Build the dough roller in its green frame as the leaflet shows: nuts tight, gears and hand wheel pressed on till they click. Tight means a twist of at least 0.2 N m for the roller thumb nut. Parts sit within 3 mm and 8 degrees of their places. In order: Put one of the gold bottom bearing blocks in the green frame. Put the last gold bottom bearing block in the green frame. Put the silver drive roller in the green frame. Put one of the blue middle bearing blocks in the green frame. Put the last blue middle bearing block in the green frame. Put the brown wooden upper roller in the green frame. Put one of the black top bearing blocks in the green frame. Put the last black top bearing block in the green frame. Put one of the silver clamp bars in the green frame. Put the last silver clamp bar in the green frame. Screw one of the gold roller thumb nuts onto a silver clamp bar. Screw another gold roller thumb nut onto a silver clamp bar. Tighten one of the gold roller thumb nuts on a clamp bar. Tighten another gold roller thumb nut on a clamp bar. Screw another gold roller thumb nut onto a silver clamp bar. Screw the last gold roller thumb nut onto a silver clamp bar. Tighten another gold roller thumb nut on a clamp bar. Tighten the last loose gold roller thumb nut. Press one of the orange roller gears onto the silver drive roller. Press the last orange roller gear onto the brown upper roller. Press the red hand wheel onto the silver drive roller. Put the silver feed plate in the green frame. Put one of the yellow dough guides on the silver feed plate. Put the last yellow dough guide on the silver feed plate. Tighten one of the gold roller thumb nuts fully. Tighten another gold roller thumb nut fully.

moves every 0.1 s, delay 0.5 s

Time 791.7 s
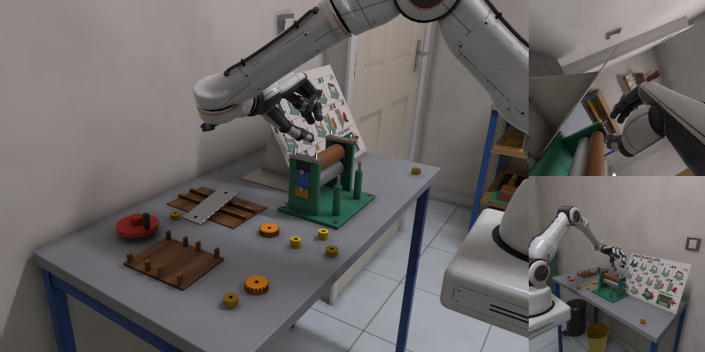C522 R528577519572564527519445581036t521538677i534594678m509595678r486558594l470555584e565500448

R493502495493489487500
R493502495493490487500
R493501495493490487500
R492501495493489487500
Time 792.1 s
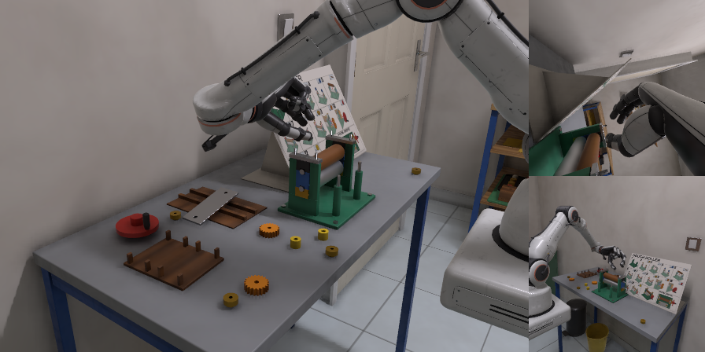C522 R525577518579552533494454588034t521539676i534594678m509594678r486557594l469555585e564500445

R492501496493489487500
R492502498493490487500
R492503499493490487500
R491503500493489487500
